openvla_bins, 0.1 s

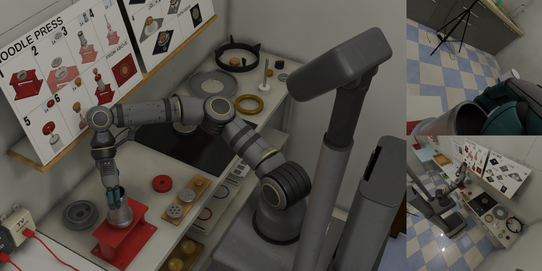R -232 163 1257, 0 73 68, 19 67 -72, 52, tips 13 2 104, 18 68 106, 3 65 106. Base. Camera 1186, 0 -73 -69

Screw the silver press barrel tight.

127 128 128 128 156 154 111 128 133 128 128 125 128 128 127 128 128 128 128
